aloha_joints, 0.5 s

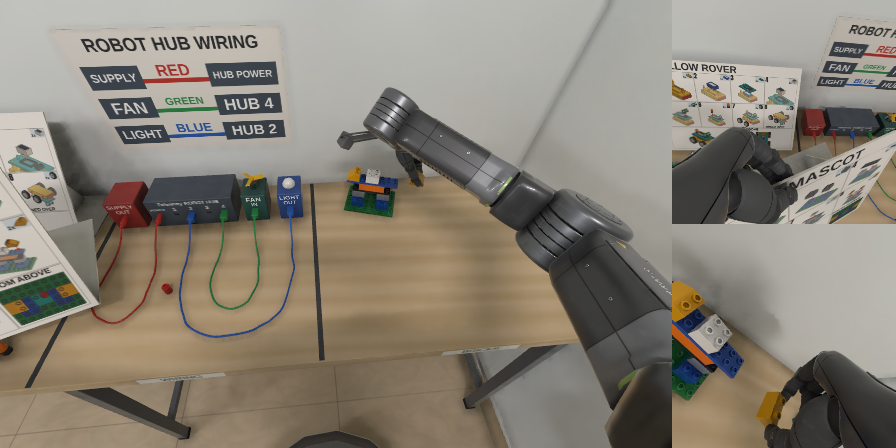R joints 72 28 -62 77 22 -104 47, 605 -288 139, -18 -40 -90, 91 -41 0, 16, tips 16 25 124, 15 66 125, 6 46 63, -10 43 56, -22 42 51. L joints 106 72 -68 43 104 -102 6, 439 574 353, -13 -64 -76, -94 -16 29, 0, tips 15 -40 124, 21 -52 125, 4 -51 124, -13 -49 121, -28 -50 110. Torso joints 284. Base. Head -9 45. Camera 98 -17 573, 66 -11 -74, -16 -99 1
[1.846, 1.252, -1.180, 0.745, 1.815, -1.775, 0.109, 0.00, 0.015, -0.040, 0.124, 0.021, -0.052, 0.125, 0.004, -0.051, 0.124, -0.013, -0.049, 0.121, -0.028, -0.050, 0.110, 1.257, 0.493, -1.087, 1.351, 0.392, -1.808, 0.822, 0.16, 0.016, 0.025, 0.124, 0.015, 0.066, 0.125, 0.006, 0.046, 0.063, -0.010, 0.043, 0.056, -0.022, 0.042, 0.051, 0.284, 0.000, 0.000, 0.000, -0.159, 0.784]

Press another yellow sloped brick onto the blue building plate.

[1.848, 1.255, -1.180, 0.756, 1.810, -1.772, 0.123, 0.00, 0.019, -0.078, 0.102, 0.019, -0.028, 0.112, 0.005, -0.042, 0.120, -0.011, -0.044, 0.119, -0.028, -0.050, 0.110, 1.256, 0.497, -1.084, 1.352, 0.395, -1.806, 0.821, 0.01, 0.018, 0.043, 0.119, 0.017, 0.049, 0.120, 0.006, 0.045, 0.063, -0.011, 0.044, 0.055, -0.022, 0.042, 0.051, 0.284, 0.000, 0.002, -0.001, -0.157, 0.783]
